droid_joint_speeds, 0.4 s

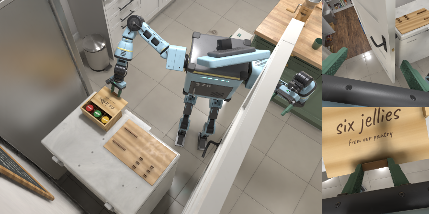R joints 64 131 -97 122 -102 25 29, 150 -632 950, 33 -17 -93, -47 -88 0, 49. L joints 22 62 59 141 -65 95 -15, 268 338 1285, 67 -55 -50, -74 -54 -39, 110. Torso joints 495. Base. Camera 1090 -185 2589, -48 -6 -88, -17 98 2

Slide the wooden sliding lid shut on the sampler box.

[-0.04, -0.33, 0.28, -0.35, 0.25, 0.19, -0.11, 0.64, 0.00, 0.00, 0.00, 0.00, 0.00, 0.00, 0.00, 0.00, 0.000, 0.000, 0.000, 0.000]
